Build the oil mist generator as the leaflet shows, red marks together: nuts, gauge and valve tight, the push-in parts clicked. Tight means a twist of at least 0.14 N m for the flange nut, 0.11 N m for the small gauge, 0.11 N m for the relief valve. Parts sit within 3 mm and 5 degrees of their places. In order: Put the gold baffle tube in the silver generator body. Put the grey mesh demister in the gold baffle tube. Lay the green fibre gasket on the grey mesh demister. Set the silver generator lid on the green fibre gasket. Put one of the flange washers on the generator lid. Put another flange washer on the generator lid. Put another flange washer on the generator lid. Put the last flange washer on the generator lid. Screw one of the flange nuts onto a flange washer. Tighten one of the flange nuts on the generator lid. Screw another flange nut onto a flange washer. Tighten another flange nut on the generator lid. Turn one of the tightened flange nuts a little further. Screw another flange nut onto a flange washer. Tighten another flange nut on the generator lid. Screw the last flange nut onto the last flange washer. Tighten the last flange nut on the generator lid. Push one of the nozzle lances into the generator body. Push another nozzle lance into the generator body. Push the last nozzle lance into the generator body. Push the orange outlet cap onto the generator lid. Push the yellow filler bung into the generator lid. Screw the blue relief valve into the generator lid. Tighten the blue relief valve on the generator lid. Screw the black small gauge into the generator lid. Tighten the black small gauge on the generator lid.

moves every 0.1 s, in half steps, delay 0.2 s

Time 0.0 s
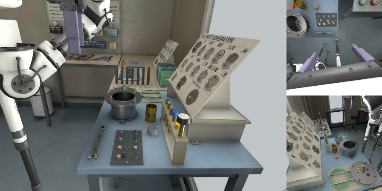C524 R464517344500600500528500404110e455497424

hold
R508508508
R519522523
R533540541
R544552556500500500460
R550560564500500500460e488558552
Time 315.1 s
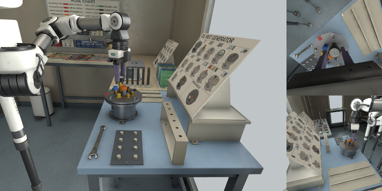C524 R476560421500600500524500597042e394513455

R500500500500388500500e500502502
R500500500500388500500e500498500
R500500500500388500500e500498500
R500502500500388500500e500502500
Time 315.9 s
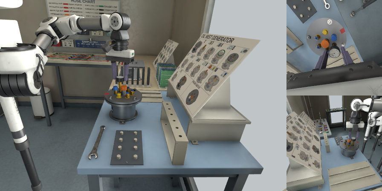C524 R476560421500600500402500517042e394513455

R500500500500388500500e498494496
R500500500500394500460e500502500
R500500500500432500460
R500500500500474500460
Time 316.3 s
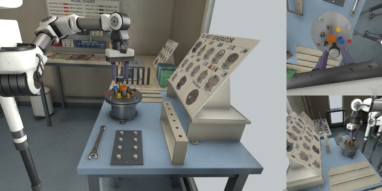C524 R476560421500600500419500441042e393512454

hold
hold
R500500500500502500465
hold
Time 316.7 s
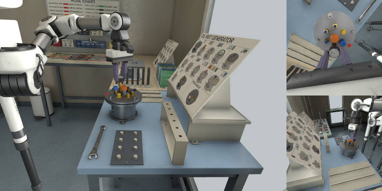C524 R476560421500600500433500425034e393512454

R500500500500500500500
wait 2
R500500500500546500500e512528512
R500500500500590500500
R500500500500610500500
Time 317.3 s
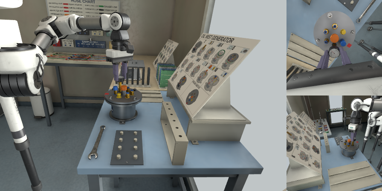C524 R476560421500600500433500426034e393512454

R500500500500612500500e514528510
R500500500500614500500e508514504
R500500500500612500500e502502500
R500500500500612500500e500496498
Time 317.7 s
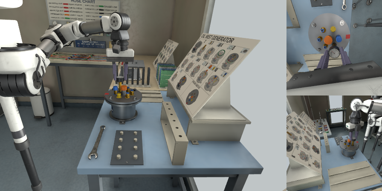C524 R476560421500600500401500488034e397520458

R500500500500612500500e502500500
R500500500500614500500e502500500
R502500500500614500500e502504502
R502500500500612500500e502500500
